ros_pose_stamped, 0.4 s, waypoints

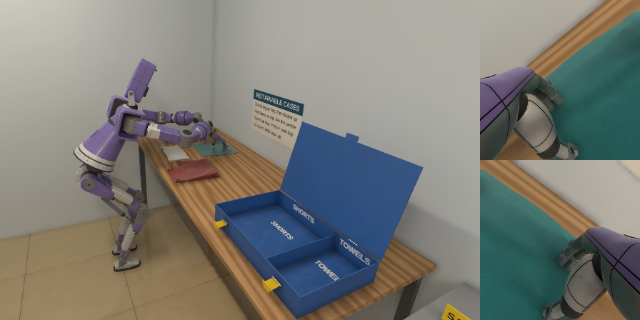R 690 -94 25, 0 0 -100, 100 -2 0, 62, tips 15 9 125, 21 86 126, 4 86 126, -13 86 121. L 700 100 26, 0 0 -100, -100 8 0, 62, tips 15 -8 124, 21 -85 125, 4 -85 126, -13 -86 121. Base. Camera -196 -2007 789, 45 81 -37, 88 -47 6
right_pose: {position: {x: 0.6896, y: -0.0945, z: 0.0252}, orientation: {x: -0.713, y: -0.701, z: 0.000, w: 0.003}}
right_gripper: {position: 0.0620}
right_thumb: {thumb_x: 0.0146, thumb_y: 0.0086, thumb_z: 0.1245}
right_index: {index_x: 0.0210, index_y: 0.0856, index_z: 0.1257}
right_middle: {middle_x: 0.0040, middle_y: 0.0856, middle_z: 0.1255}
right_ring: {ring_x: -0.0129, ring_y: 0.0859, ring_z: 0.1213}
left_pose: {position: {x: 0.6996, y: 0.0996, z: 0.0264}, orientation: {x: 0.680, y: -0.733, z: 0.001, w: 0.000}}
left_gripper: {position: 0.0619}
left_thumb: {thumb_x: 0.0147, thumb_y: -0.0083, thumb_z: 0.1245}
left_index: {index_x: 0.0212, index_y: -0.0854, index_z: 0.1254}
left_middle: {middle_x: 0.0036, middle_y: -0.0850, middle_z: 0.1256}
left_ring: {ring_x: -0.0128, ring_y: -0.0861, ring_z: 0.1215}
base: {forward: 0.0000, left: 0.0000, turn_left: 0.000}

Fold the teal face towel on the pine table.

right_pose: {position: {x: 0.6900, y: -0.0941, z: 0.0189}, orientation: {x: -0.713, y: -0.701, z: 0.000, w: 0.003}}
right_gripper: {position: 0.0623}
right_thumb: {thumb_x: 0.0146, thumb_y: 0.0083, thumb_z: 0.1245}
right_index: {index_x: 0.0210, index_y: 0.0858, index_z: 0.1257}
right_middle: {middle_x: 0.0041, middle_y: 0.0858, middle_z: 0.1255}
right_ring: {ring_x: -0.0128, ring_y: 0.0861, ring_z: 0.1213}
left_pose: {position: {x: 0.6996, y: 0.0996, z: 0.0196}, orientation: {x: 0.680, y: -0.733, z: 0.001, w: 0.000}}
left_gripper: {position: 0.0622}
left_thumb: {thumb_x: 0.0148, thumb_y: -0.0080, thumb_z: 0.1244}
left_index: {index_x: 0.0212, index_y: -0.0855, index_z: 0.1254}
left_middle: {middle_x: 0.0037, middle_y: -0.0852, middle_z: 0.1257}
left_ring: {ring_x: -0.0127, ring_y: -0.0863, ring_z: 0.1215}
base: {forward: 0.0001, left: 0.0000, turn_left: 0.000}
